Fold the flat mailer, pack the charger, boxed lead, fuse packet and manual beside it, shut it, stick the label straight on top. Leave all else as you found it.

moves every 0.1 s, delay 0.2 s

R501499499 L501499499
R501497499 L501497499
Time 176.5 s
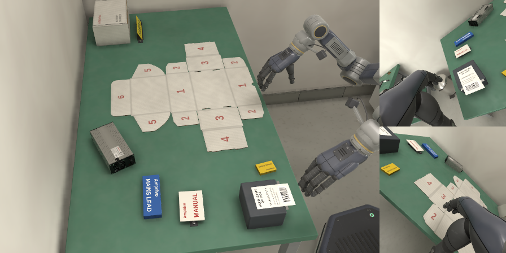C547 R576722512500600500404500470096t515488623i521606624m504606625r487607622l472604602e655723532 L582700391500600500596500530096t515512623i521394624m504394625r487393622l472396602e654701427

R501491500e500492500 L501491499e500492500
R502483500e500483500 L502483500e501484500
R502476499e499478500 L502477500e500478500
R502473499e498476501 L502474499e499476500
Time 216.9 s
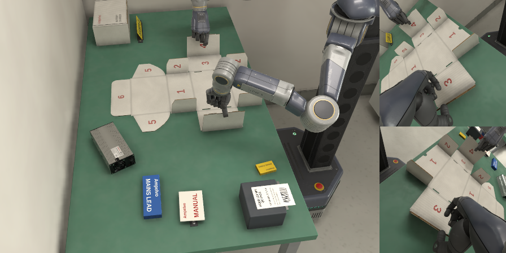C547 R510732600496596529512529405019t517525603i517575608m506543574r490540566l479539560e560700653 L524732488504596471512471405020t517476603i517426607m506456574r490460566l479461560e586690442

R504507483506500501500t502496502 L499507517494500499500t501504502e484494507
R503505487505500500500t502495503 L500506513496500499500t502504502
R502495497499500499500 L501495503502500500500
R501483507492500499500t502497502 L502483493507500501500t502503502
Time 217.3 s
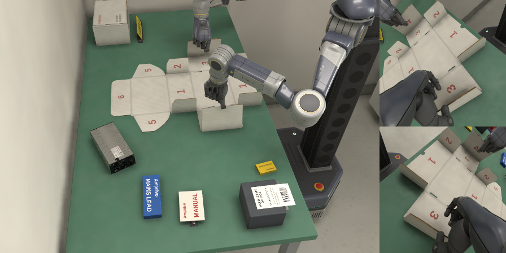C547 R511734592494592538512539409023t517521605i517575608m506543574r490540566l479539560e555698649 L523734496505592461512461409022t518479605i517426607m506456574r490460566l479461560e579688445

R501474511489501499500t499499501 L503475489510500501500t499501501
R501474511491500499500t498501500 L504475490510500501500t497500500
R501485506495500499500t497501499 L503485494506500501500
R500496502498500500500 L501495498
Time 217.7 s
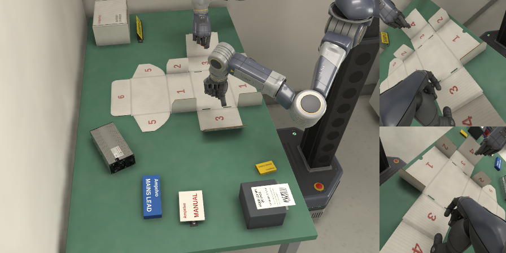C547 R511726594496596528512529405026t519518607i517575608m506543574r490540566l479539560e558698652 L523726494504596471512471405026t519482607i517426607m506456574r490460566l479461560e584688442

R500500500
R501500500500500500500
hold
hold
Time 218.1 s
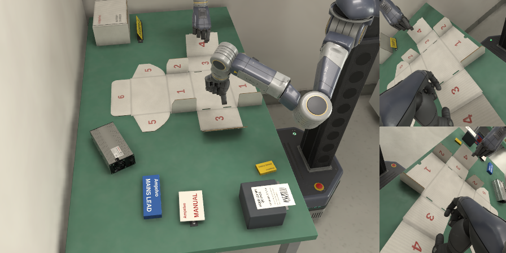C547 R510724595496597525512526404025t516519606i517575608m506543574r490540566l479539560e558698653 L523724493503597475512474404025t517481606i517426607m506456574r490460566l479461560e584688442

hold
R502500500
hold
L502499500
hold
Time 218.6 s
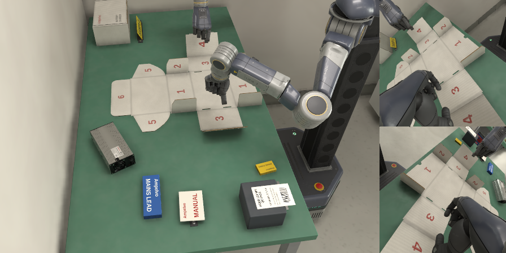C547 R511724595496597525512526404025t516519606i517575608m506543574r490540566l479539560e558698653 L523724493503597474512474404025t517481606i517426607m506456574r490460566l479461560e584688442

hold
L501500500t500500501i500499502
Lt501504508i499492510m499499511r500501505l500500501
Lt503514516i501481517m498491532r499499525l501503513
Lt499525516i503475514m498462547r496473550l499491537
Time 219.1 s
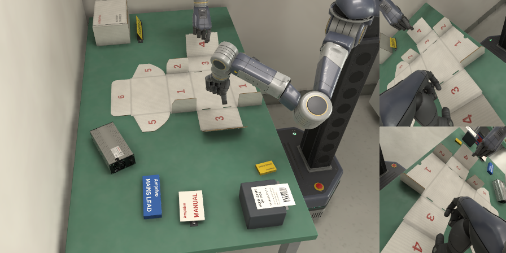C547 R511724595496597525512526404025t516519606i517575608m506543574r490540566l479539560e558698653 L524724493503597474512474404027t517482608i516424611m506456576r490460567l479461560e584688442

Lt499526509i504481507m498441539r497443550l494459547
Lt499518501i504491501m499447519r498441531l492437531
Lt498508499i503494499m500474503r501463508l494447508
Lm501489499r501483498l498473495
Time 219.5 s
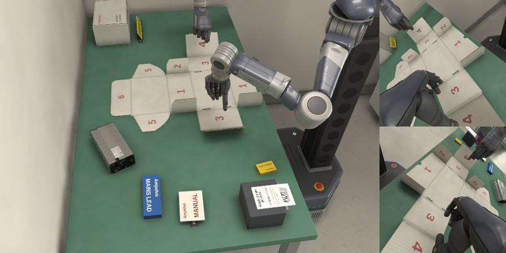C547 R511724595496597525512526404025t516519606i517575608m506543574r490540566l479539560e558698653 L524724493503597474512474404093t517510624i520398625m503404626r487413623l474427610e584688442

Lr500490498l501490496
Li500499500m500496500l500495498
Rt500500502i499502503m500500502 Ll500496498
Rt502494510i499509512m499502515r500499506l500500502 Ll500497498
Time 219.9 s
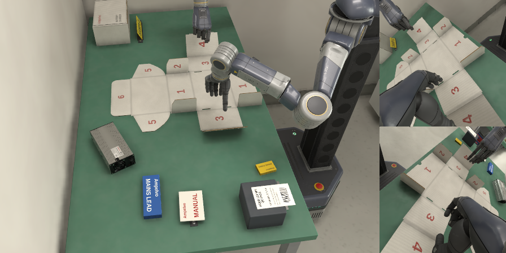C547 R511724595496597525512526404025t516519606i517575608m506543574r490540566l479539560e558698653 L524724493503597474512474404096t515512623i521394624m504394625r487394622l472398604e584688442

Rt501484517i502521517m498519539r499505532l502496516 Ll500498499
Rt499474514i504526512m498544547r496535553l499514541
Rt500475507i505517505m499554535r497561548l494549545
Rt498484501m500542514r499557525l492563527
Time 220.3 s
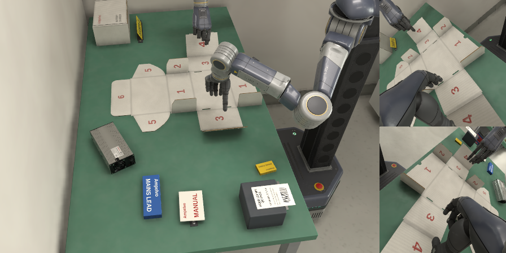C547 R511724595496597525512526404058t517504622i518596625m504558612r489544598l480536578e558698653 L524724493503597474512474404096t515512623i521394624m504393625r487393622l472396603e584688442

Ri502504499m500523501r501532504l493550504
Ri501503499m500512499r501515498l499522495
Rr500508498l500508497
R501500497500501500500t500503501i500493501m500495500r500499499l501500500 L502500501t500492501i500504501m500504500r500504500l500503502
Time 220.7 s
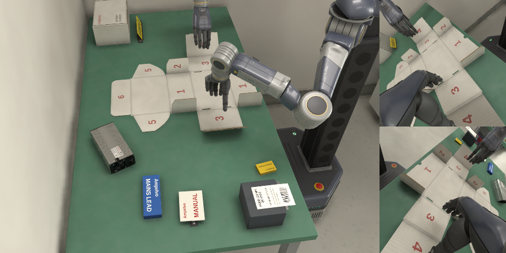C547 R511724595496597525512526404096t515488623i521605624m504603625r488601623l471599605e558698653 L524724493503597474512474404096t515512623i521394624m504393625r487393622l472395602e584688442

R504501481497507500500t500511501i500490501r500490500l500497501e498504495 L508500505502500500500t500484501i500512501m500512500r500512500l500509505
R507503463494513501500m500494500r500494500e499511489 L515501509504500500500t500485501i500513501m500512500r500512500
R509504455493516502500t500506500i500495500m500495500r500495500l500499500e500515485 L519502511504500501500t500487500i500512500m500512500r500512500l501509504
R509504454493516502500t499500500m500499500r500498500l500498501e501516484 L519502511504500501500t500487500i500512500m500512500r500512500l501510503
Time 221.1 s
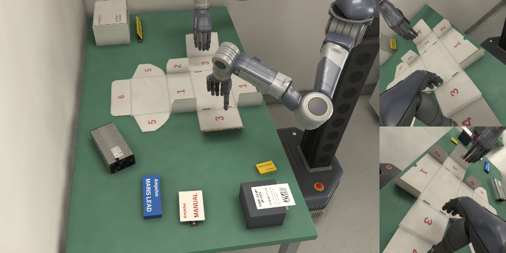C547 R512725586499598521502521402085t515497625i521596625m504598625r488597622l472598605e558700650 L527724495503597477512477403079t515499624i521405625m504403625r487403622l472403606e587690442

R509505455492516502500t500505501i500496501m500496500e501516483 L518501511505500500500t500486500i500512500m500512500r500512500l500510502
R509505455492516501500t500501500i500500501m500498500l500497502 L518501511505500500500t500492500i500512500m500512500r500512500l500512501
R509505455492516501500i500501500l501497502 L518502512505500501500t500495500i500511500m500512500r500512500l500512500e514509500
R508505456493516502500l500499501 L518502512504500501500t500498500i500505500m500505500r500505500l500506500
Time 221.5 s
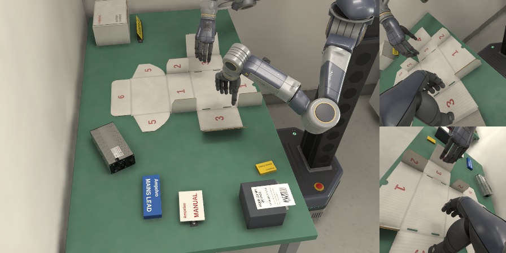C547 R516727566501599511477510403078t515501625i521593626m504595625r488595622l472596606e558707643 L534725500502599484512484402051t515484624i521419625m504417625r487418622l472415609e593695442

R508510461493515502500l500501500 L519502511504499500500t500498500i500504500m500505500r500505500l500505500
R507517468494512501500 L518502511505499500500t500497500i500502500m500503500
R505529480496507501500 L518502512505500501500t500499500m500501500
R503540491498503501500e522517495 L518501512504500501500t501488498i500507499m500503499
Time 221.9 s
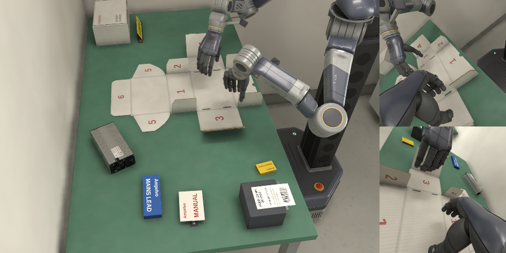C547 R519732548500600501456501410080t515499624i521595625m504594625r488595622l472595607e560714634 L542726506501600491513491401042t515482624i521426625m504425625r487425622l473424609e600699442

R501540498e521514499 L518501512504500500500t500497500i500502500m500501500
R501535501 L518502512505500500500t501490498i500505499m500504499
R501526501500500500500 L518502511505500500500t499505501i500497501m500500501
R501517501 L518502511504500501500i500497500
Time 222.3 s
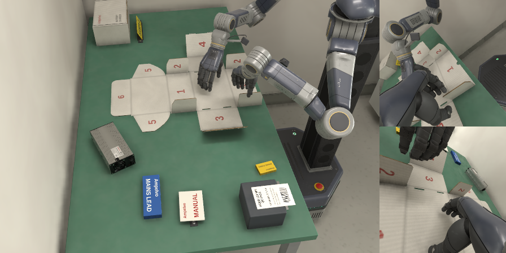C547 R519749545500600499454499411081t515499624i521595625m504594625r488595622l472596607e569721632 L550727511500600498513498401032t515475624i521430625m504427625r487426622l473424609e607705445

R501511501 L518502511504500501500
Rt500502501 L516502511504500500500m500499500
Rt500503501 L509501507
Rm500502501 L502500503501500500500
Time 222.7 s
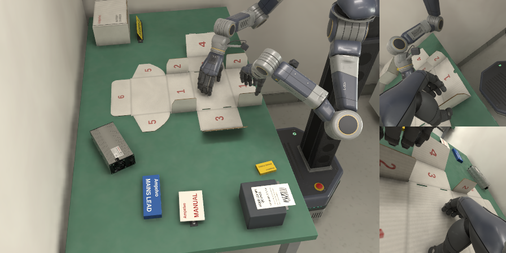C547 R519751544499600499454499411082t515497624i521595625m504593624r488595622l472596607e570721632 L558728516499600504513504401038t515480624i521427625m504427626r487426622l473424609e615710448

Rt500504500
Rm500503502
Rt500505500
hold
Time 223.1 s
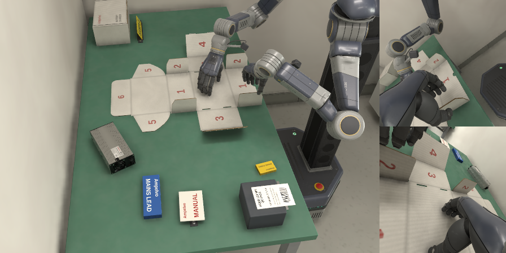C547 R519751545499600499454499411082t515497624i521595625m504593624r488595622l472596607e570721632 L558728517499600505513505401038t515480625i521427625m504426625r487426622l473424609e616710448

Rt500506501m500503502
L498500500
Rt500506501
hold
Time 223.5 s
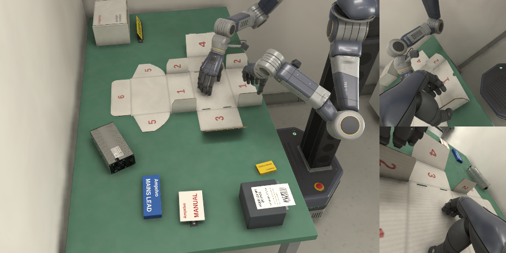C547 R519751545499600499454498411082t515497624i521595625m504594625r488595622l472596607e570721632 L558728517499600505513505401038t515480625i521427625m504426625r487426622l473424609e616710448

Rt500507501m500504501
hold
L500505501t500494500i500504500m500505500r500505500l500505500e502499499
Rt500508501m499504501 L500515502501500500500
Rt500508502 L499520502i500504500m500505500r500505500l500505500
L499520501501500500500t500495500i500504500m500506500r500505500l500505500
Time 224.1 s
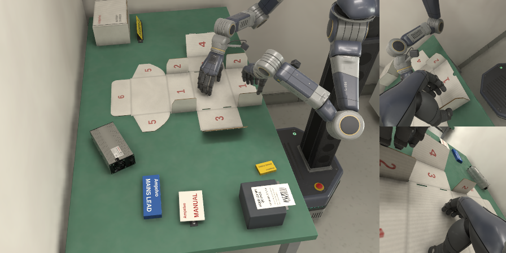C547 R519751545499600499454498411081t515498624i521595625m504594625r488595622l472596607e570721632 L558730517499600505513505401034t515477625i521429625m504429626r487428622l472427609e617711449

Rt501508502 L499518500t500496500i500504500m500505500r500505500l500505500
Rt501508501 L500513500t500495500i500504500m500506500r500505500l500505500
Rt501504501i500499500m500502501 L500508500t500495500i500504500m500506500r500505500l500505500
Rt500506501i500496501m500499501 L499504501t500496500i500504500m500506500r500505500l500505500
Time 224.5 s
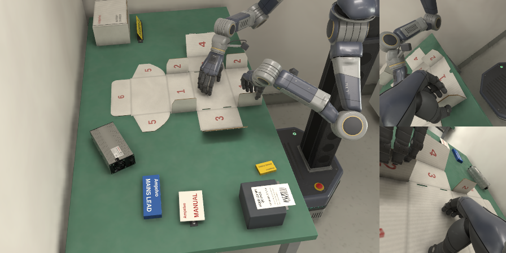C547 R519751545499600499454499411081t515498625i521595625m504594625r488595622l472596607e570721632 L558739517499600507513507401022t515471625i521434625m504435626r487435622l472433609e621713452

Rt500510501i500494501m500497500 Lt500495500i500504500m500506500r500505500l500505500
Rt500513501i500493501m500497500 L500500500t500495500i500504500m500506500r500505500l500505500
Rt501515501m500497500 L500500500t500495500i500504500m500506500r500505500l500505500
Rt501514501 L500500501t500495500i500504500m500506500r500506500l500505500
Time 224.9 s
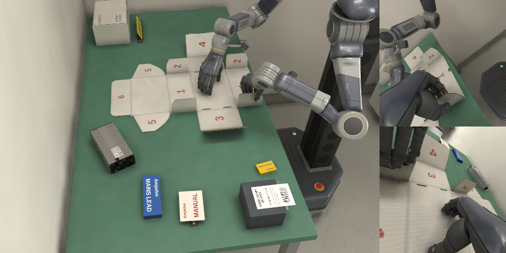C547 R519751545499600499454499411080t515498625i521591626m504593625r488595622l472596607e570721632 L558740517499600507513507401011t515466625i521438625m504442626r487441622l472439609e621714452

Lt500495500i500505500r500506500l500505500
L500499502499500500500t500500499i500505500m500501499l501504500
Rt500512501i500496500 L499499502498500500500t500500499i500505500
Ri500497500m500498500 L499499502498500499500i500505500
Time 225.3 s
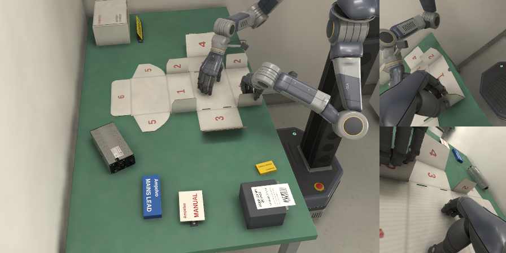C547 R519751545499600499454499411080t515498625i521591626m504593625r488595622l472596607e570721632 L558740517499600506513506401002t515463625i521444625m504447626r487447622l472445609e621714452

Rt500511501 L498497503497500499500t501491498i500502499m500503499r500502499l500504500
Rt500510501i500498500 L496494503496500498500t502480494i499506497m501506498r501503499
Rt500509501m500499501 L493492502497500497500t503471488i499511494m501508496r501504498
Rt500507501i500499500 L490490501499500496500t504470487i499512494m501509496r501505498
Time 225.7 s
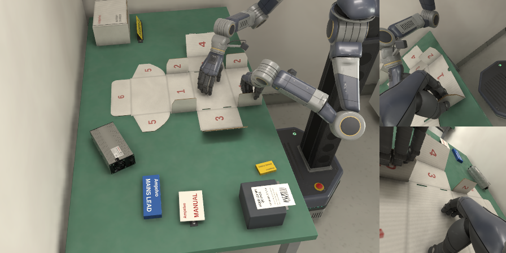C547 R519751545499600499454499411080t515498625i521591626m504593625r488595622l472596607e570721632 L557739518500600502513502401000t515463625i521448625m504448625r487448622l472448609e616713451

Rt500506501 L486489500500500496500m500510495r501506497l502503499
Rt500505500i500501500 L482488499501500496500t503472487
Rm500500501 L479488498501499495500
Rt500504500 L476490497501499495500l500501499
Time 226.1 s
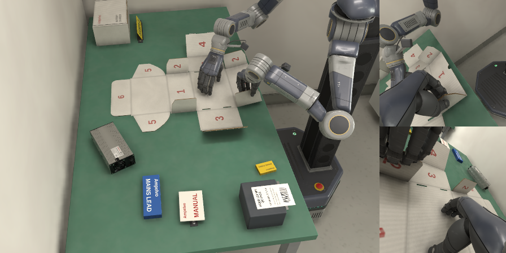C547 R519751545499600499454499411080t515497625i521591626m504593625r488595622l472596607e570721632 L553735518507600500512500401000t516460625i521448624m504448626r488448622l472449610e605710449

L475492497501499495500
Ri500501500 L475495497501499495500
Rm501500501 L475498498501499495500
Rt500503501 L474500498500499496500
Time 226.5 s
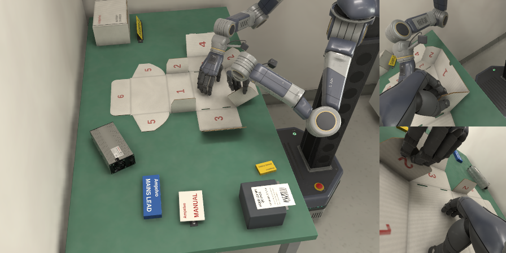C547 R519751545499600499453499411080t515497624i521592626m503593625r488595622l472596607e570721632 L544732517517599502512500401000t516461625i521449624m503448626r488448622l473451608e594705449

Ri500501500 L474504497500499496500t501472487i499510496m502510494e478489503
L475507497501499496500e480490504
L476510497500499496500
L478513497500499495500t499472487m502511493r500502499
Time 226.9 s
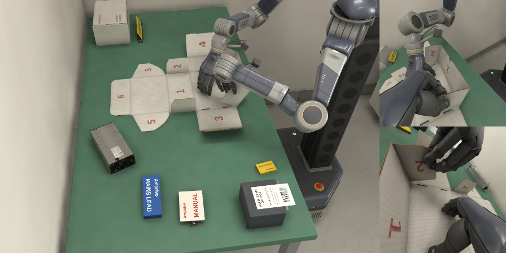C547 R519751545499600499453499412081t515498624i521593626m504593625r488595622l472596607e570721632 L534732516525597503513500401000t517461625i522448624m503448626r488449621l473451608e584701451

L483511497500500497500
Rt500504500 L492507499500500499500
hold
L499502499
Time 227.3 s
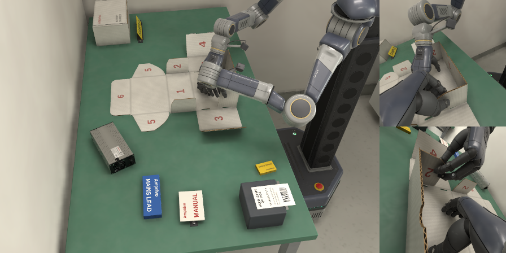C547 R519751545499600499453499412081t515498624i521593626m504593625r488595622l472596607e570721632 L526736515532595504512500401000t517460624i522448625m504447626r488452620l473451608e578699454

R502511502 Lt499474488i498511495m501513493
Rt500503501 Lt499486495i499506498m500507497
L499501499t499500500i501500500m499500500
Lt500502500i501499500m499498500r500498500l500498500
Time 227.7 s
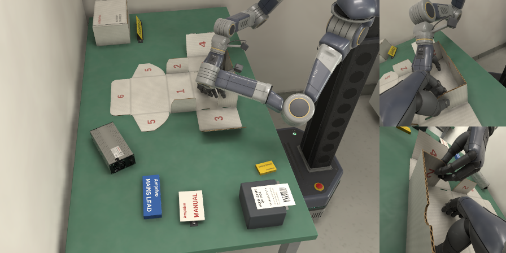C547 R519751545499600499453499412081t515498624i521593626m504594625r488595622l472596607e570721632 L526736515532595505513500401000t517460624i521447625m505447626r488452620l473451608e578699454

L499500499t500502500i500497500m500497500r500497500l500497500
L491498498499500504500t500503500i500496500m500496500r500495500l499495500
L477495495499500511500t499507500i500492500m500491500r500488501l499489500
L467493493500500515500t499515500i500484500m500485499r500484501l499479501
